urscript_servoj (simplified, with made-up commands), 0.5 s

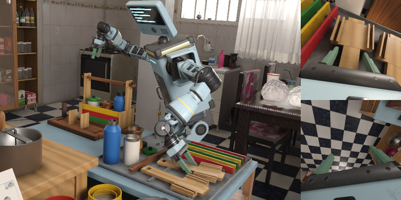R joints 115 60 -59 105 -94 114 -119, 491 -369 1136, 23 -8 -97, 33 94 0, 110. L joints 95 99 -114 90 63 -83 -33, 124 745 805, -58 41 -71, 57 82 0, 74. Torso joints 428. Base. Camera 594 1948 1397, -21 -95 -23, -98 20 7
right: servoj([2.0040, 1.0516, -1.0304, 1.8408, -1.6468, 1.9858, -2.0803])
right: rq_move(0)
left: servoj([1.6534, 1.7292, -1.9845, 1.5653, 1.1010, -1.4446, -0.5695])
left: rq_move(84)
set_torso([0.428])
set_base([0.000, 0.000, 0.0000])

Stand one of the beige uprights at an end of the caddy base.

left: servoj([1.6489, 1.7284, -1.9890, 1.5597, 1.1023, -1.4329, -0.5700])
left: rq_move(176)
set_base([0.000, 0.000, -0.0001])
